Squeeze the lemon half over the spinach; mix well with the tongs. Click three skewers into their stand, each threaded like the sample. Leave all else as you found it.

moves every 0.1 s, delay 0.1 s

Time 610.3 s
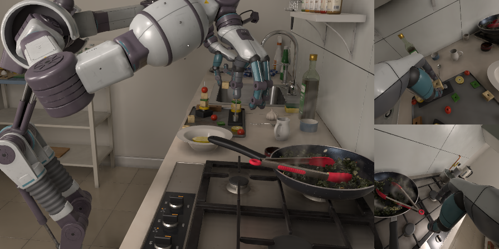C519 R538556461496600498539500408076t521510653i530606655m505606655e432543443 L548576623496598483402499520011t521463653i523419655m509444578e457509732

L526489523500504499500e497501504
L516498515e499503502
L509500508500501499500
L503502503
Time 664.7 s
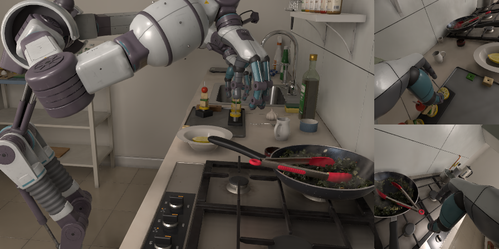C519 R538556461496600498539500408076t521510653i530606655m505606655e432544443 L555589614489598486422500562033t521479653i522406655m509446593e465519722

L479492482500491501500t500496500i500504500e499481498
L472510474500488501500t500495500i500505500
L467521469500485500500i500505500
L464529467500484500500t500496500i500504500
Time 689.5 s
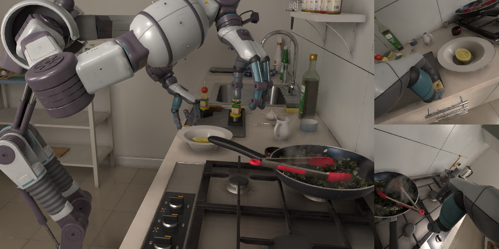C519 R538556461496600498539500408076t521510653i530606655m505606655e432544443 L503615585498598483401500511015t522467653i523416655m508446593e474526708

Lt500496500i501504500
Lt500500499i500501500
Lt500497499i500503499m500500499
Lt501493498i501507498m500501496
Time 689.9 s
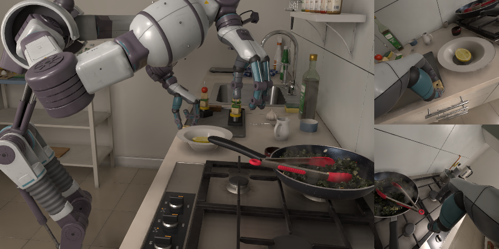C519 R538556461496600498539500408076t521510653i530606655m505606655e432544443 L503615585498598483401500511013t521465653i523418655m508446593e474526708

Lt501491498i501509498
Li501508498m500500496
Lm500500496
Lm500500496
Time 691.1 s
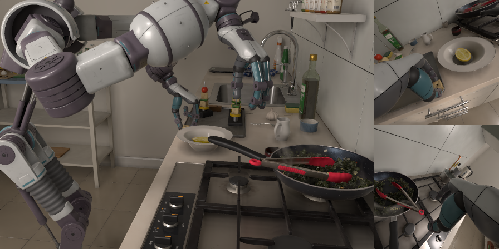C519 R538556461496600498539500408076t521510653i530606655m505606655e432544443 L503615585498598483401500511011t521464653i523420654m509446580e474526708

L501492501
L505484503
L511477506500501500500e495481508
L520472512500502500500e492475513
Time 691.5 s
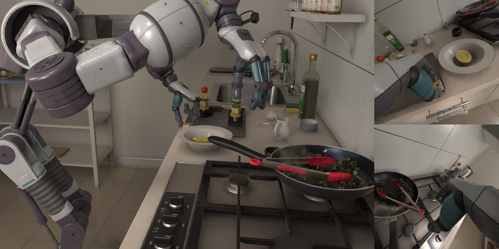C519 R538556461496600498539500408076t521510653i530606655m505606655e432543443 L504610586498598483401500511012t521464653i523420654m509445579e473522710

L529467517500502500500e489473517
L535467520500503500500e487475519
L541465522500503500500e486475519
L542468523500503500500e487479516
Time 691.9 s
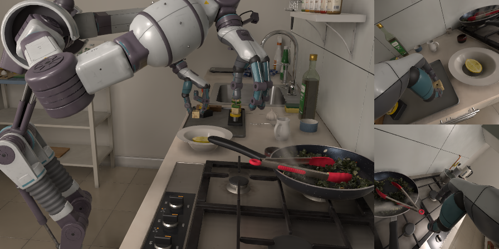C519 R538555461497600498539500408076t521510653i530606655m505606655e432543443 L517597593498599483401500515012t521464653i523420654m509445579e468511717

L542469524500503500500e488482514
L542467524500504500500e489483512
L542468524499504500500e491484508
L541469523499503500500
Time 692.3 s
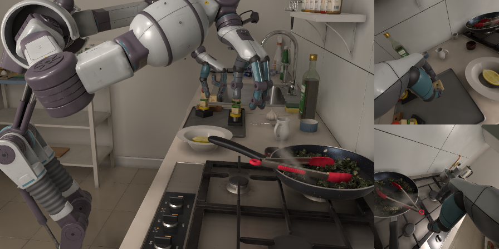C519 R538556461496600498539500408076t521510653i530606655m505606655e432544443 L534583603496599483402499520012t521464653i523420654m509445579e464504721

L540470523500503500500
L536477521500503499500
L530484516
L521492511500501499500e500500500
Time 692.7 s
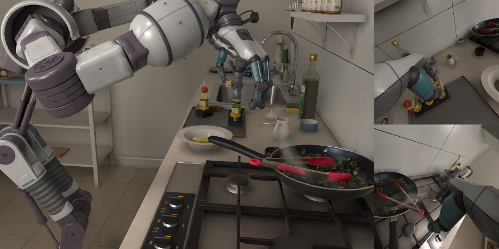C519 R538556461496600498539500408076t521510653i530606655m505606655e432544443 L550572612495598483403500524012t521464653i523420654m509445579e462502723

L512498506e501499498
L505502503e500500500
hold
L500501501500500500500t502491498m500499500
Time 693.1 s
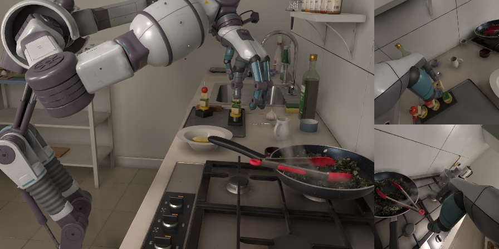C519 R538556461496600498539500408076t521510653i530606655m505606655e432544443 L555571615496598483403500525012t521464653i523420654m509445579e463502722

hold
hold
L500503499
L500507499
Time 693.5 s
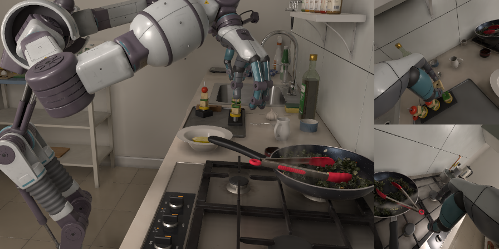C519 R538556461496600498539500408076t521510653i530606655m505606655e432544443 L555571615495598483403500525012t522464653i523420654m509444579e463502722

L500511500
L500516500
L500526500e503511499
L500537500e504516499
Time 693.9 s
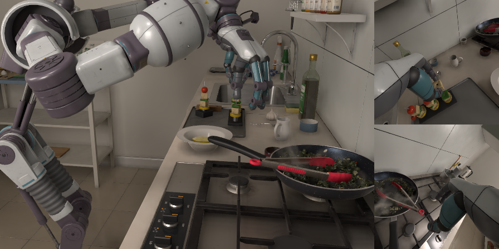C519 R538556461496600498539500408076t521510653i530606655m505606655e432544443 L555577615495598483403500525012t522464653i523420654m509444579e464506722

L500541500e505519498
L500538500t501494499i501506499e504519499
L500523500t500498500i500502500
L499511501t500501500i500499500
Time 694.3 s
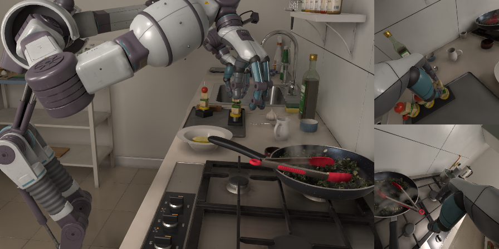C519 R539556461496600498539500408076t521510653i530606655m505606655e432543443 L555593615495598483403500525012t522464653i523419655m509444579e465513721

L499503500
L500501500t500501500
Lt500501500i500499500
Lt501502500i500498500
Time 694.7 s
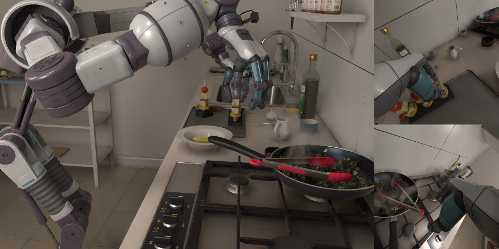C519 R538556461496600498539500408076t521510653i530606655m505606655e432543443 L555594615496598483403500525015t522466653i523418655m509444579e465513721

L500499500t501501500i500499500
L500491500t500504500i499497500m500500501
L500482501m500501507
L500469502i499497500m500502509e495482503
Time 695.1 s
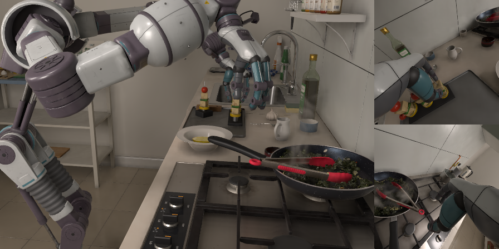C519 R539556461496600498539500408076t521510653i530606655m505606655e432544443 L555593615496598483403500525017t522467653i523416655m509444579e465513722

L500462506t500502500i500498500m500502509e494478503
L503466517501499500500
L506481531502498500500m500501504
L509497544503497500500m500500503
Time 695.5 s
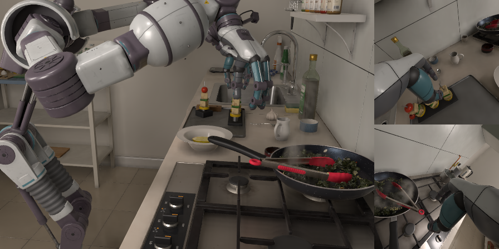C519 R538556461496600498539500408076t521510653i530606655m505606655e432543443 L556579618496599484403500524021t522471653i522413655m509447589e462505724

L511506553503497500500e484502521
L511511556503497500500m500499502e483502521
L511510555503496499500e484505520
L510511553504496499500m500499501e485506518
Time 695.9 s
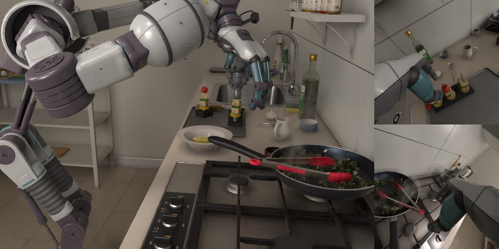C519 R539556461496600498539500408076t521510653i530606655m505606655e432544443 L560581642497599488402499520021t522471653i523413655m509446592e454507735

L509514550504497499500e486506516
L508519540503498499500
L505529528502498500500
L503530514
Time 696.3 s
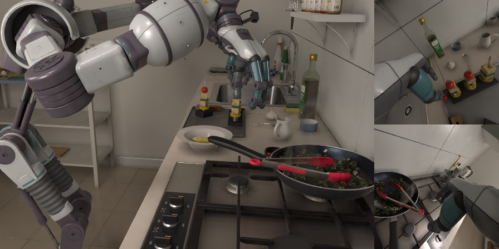C519 R538555461497600498539500408076t521510653i530606655m505606655e432543443 L564588661498600492401500516022t522471653i523413655m509446593e450511740

L502521504
L500511499
L499504499
hold
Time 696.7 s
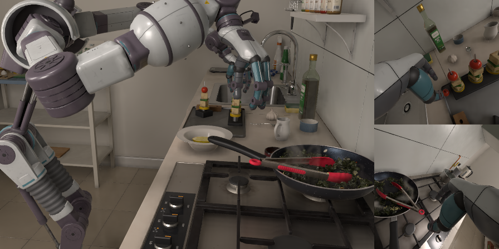C519 R539556461496600498539500408076t521510653i530606655m505606655e432543443 L564596664498600493401500515022t522471653i523413655m509446593e450514740

hold
L501513501e501502499
L501526501e503508498
L501537501e505517497
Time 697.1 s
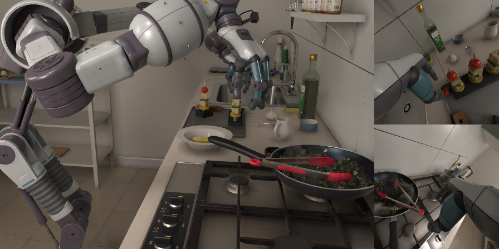C519 R538555461496600498539500408076t521510653i530606655m505606655e432543443 L564599664499600493401500515022t522471653i523413655m509446593e451516739

L501539501e505519497
L501532501e503516498
L499522500e502511499
L497511500
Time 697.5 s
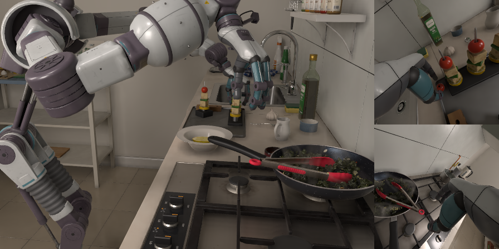C519 R539556461496600498539500408076t521510653i530606655m505606655e432544443 L565614664498600493401499515022t522471653i523413655m509446593e453522738

L494506500
L492502501
L491502501
L493503502
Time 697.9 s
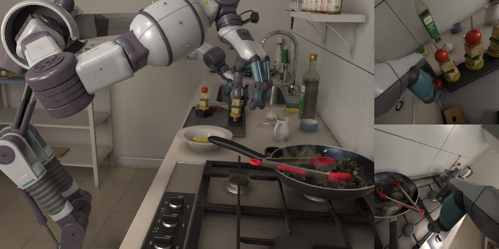C519 R538556461496600498539500408076t521510653i530606655m505606655e432544443 L562616664499600493401500515022t522471653i523412655m509446593e451523740

L496504501
L498503500
hold
L500500500
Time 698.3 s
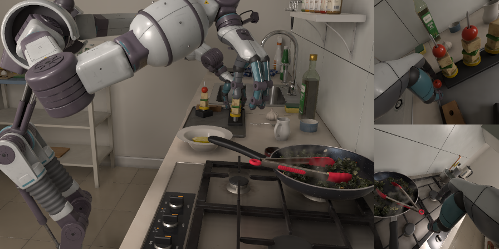C519 R538556461496600498539500408076t521510653i530606655m505606655e432544443 L560617664499600493401500515022t522471653i523413655m509446593e450524741

hold
Lt500499500i500502500
Lt499496500i500505500
hold
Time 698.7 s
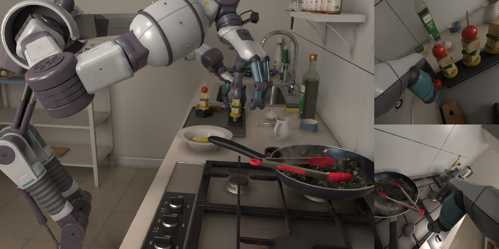C519 R538556461496600498539500408076t521510653i530606655m505606655e432544443 L560617665499600493401500515021t522470653i523413655m509446593e450524741

Lt500496500i501505500
Lt500496500i501505500
Li500505500
Lt500501500i500501500
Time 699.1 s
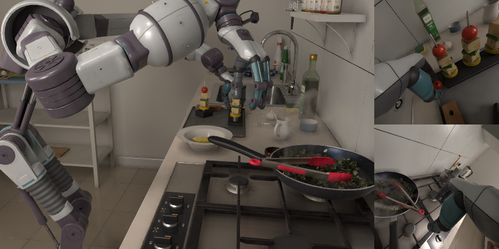C519 R538556461496600498539500408076t521510653i530606655m505606655e432544443 L560617664499600493401500515014t521466653i523419655m509446593e450524741

Lt500497499i500504499m500500499
Lt501493498i501507498m500501496
Lt501491498i501508498
Lm500500496
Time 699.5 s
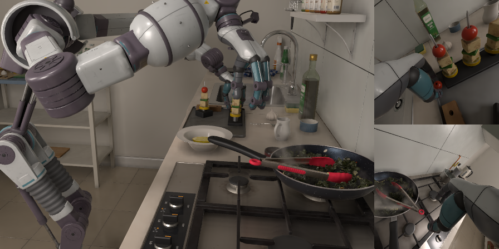C519 R538556461496600498539500408076t521510653i530606655m505606655e432544443 L560617664499600493401500515012t521466653i523420655m509446590e450524741

L501500499t501491498i502509498m500500496
Lm500500496
L501500499i501509498m500500496
hold
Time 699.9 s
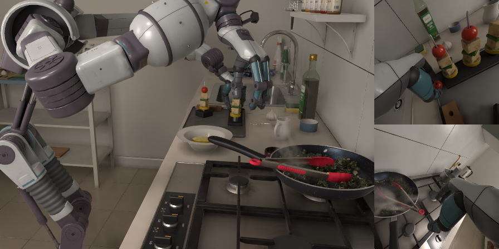C519 R538556461496600498539500408076t521510653i530606655m505606655e432544443 L561617664499600493401500515012t521465653i524421655m509446585e451524740

Lm500500496
hold
Li501508498m500500497
Lm500499498
